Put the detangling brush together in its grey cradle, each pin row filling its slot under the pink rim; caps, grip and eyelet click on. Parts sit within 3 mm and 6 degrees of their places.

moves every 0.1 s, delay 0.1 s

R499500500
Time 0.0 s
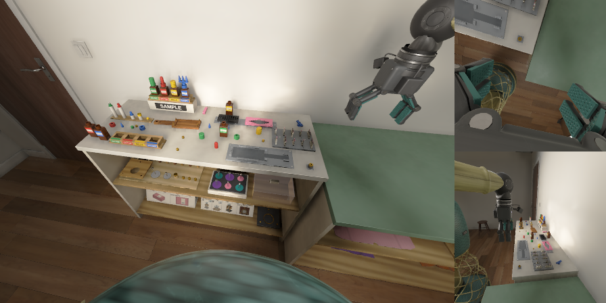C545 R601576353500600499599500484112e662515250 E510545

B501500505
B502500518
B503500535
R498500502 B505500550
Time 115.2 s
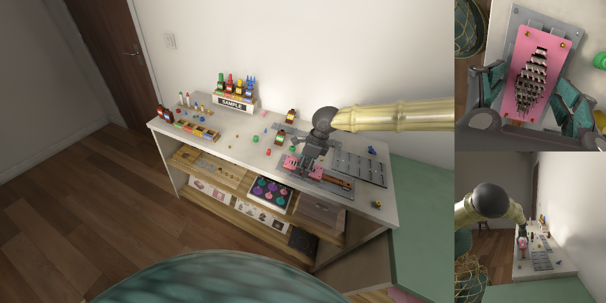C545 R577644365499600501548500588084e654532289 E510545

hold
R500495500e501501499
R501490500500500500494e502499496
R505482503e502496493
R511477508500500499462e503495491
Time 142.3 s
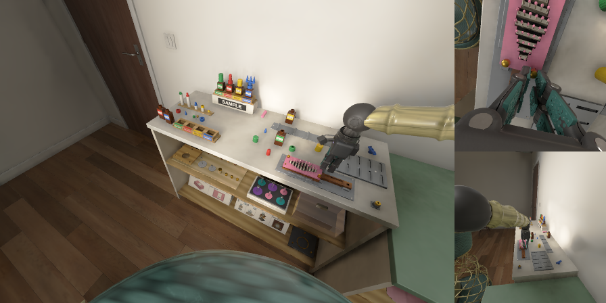C545 R598638360500600500549500587012e666536270 E510545

R500500501
R499500501
R499501501
R498502501
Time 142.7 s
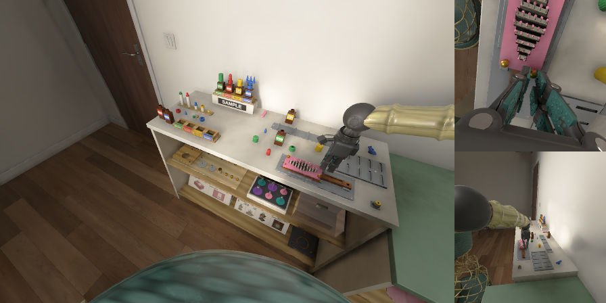C545 R598638360500600500549500587012e666536270 E510545

R499503501
R500503500
R500503500
R500503500
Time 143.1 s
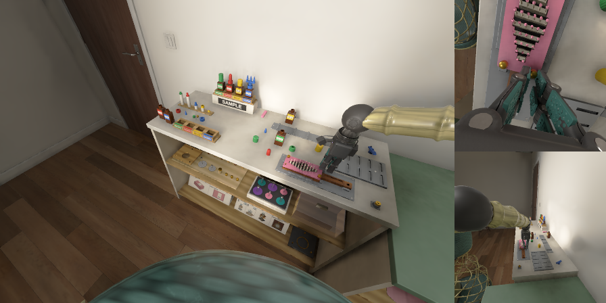C545 R598640360500600500549500587012e666536271 E510545

hold
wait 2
R499501500
R499502500
hold
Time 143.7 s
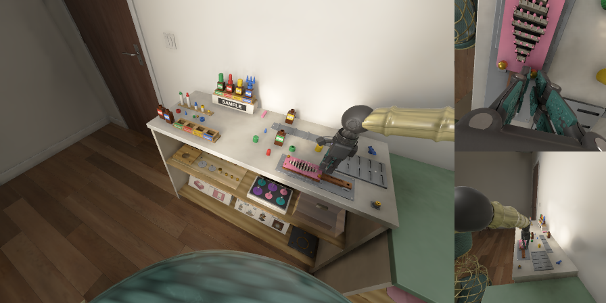C545 R598641360500600500549500587012e665536271 E510545

R500501500500500500510
R500500500500500500509
hold
hold
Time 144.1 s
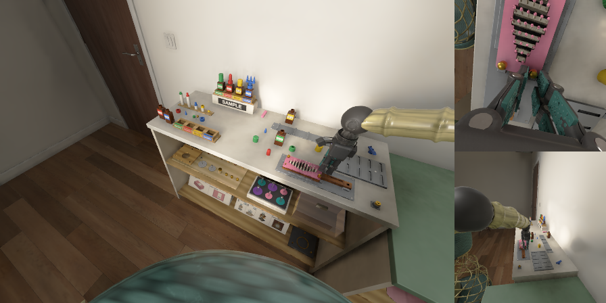C545 R598641360500600500549500587022e665536272 E510545

R499499499
R499496499
R499493500
R499492501
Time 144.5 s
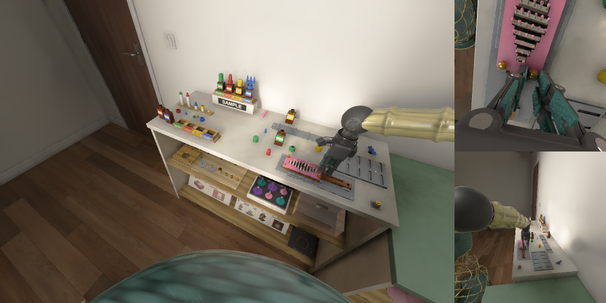C545 R598640360500600500549500587021e666536271 E510545

R499493501
hold
hold
R499500500500500500479
